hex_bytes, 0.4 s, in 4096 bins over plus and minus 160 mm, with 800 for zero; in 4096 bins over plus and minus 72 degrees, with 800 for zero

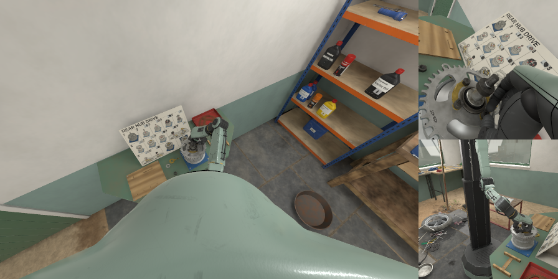R -80 852 505, -8 100 2, -96 -8 25, 0, tips 22 42 129, 24 69 131, 8 52 84, -13 49 74. Base. Head -3 58. Camera 992, 0 85 53, 100 0 0

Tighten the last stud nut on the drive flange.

8007DF7FD8027C7B49FFF80181C7FA80A7E17E98018077F18008087F1800800800800800
